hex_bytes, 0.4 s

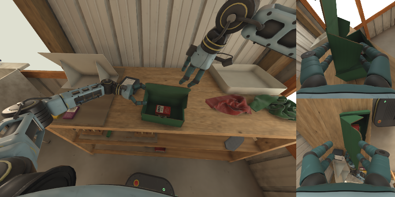R 163 247 347, -16 95 25, -30 20 -93, 59, tips 18 -37 131, 19 38 131, -19 37 131, -19 -38 131. L -13 406 383, 97 18 -16, -23 50 -84, 62, tips 19 38 131, 19 -40 131, -19 -40 131, -19 40 131. Base. Head 10 48. Camera 1397, 0 74 67, 100 0 0

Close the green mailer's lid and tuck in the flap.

5727F59556EC9B47997778008008008008008008008008008008008007FE8017F6800800800936800800800800800800800800800800800800800800800800800
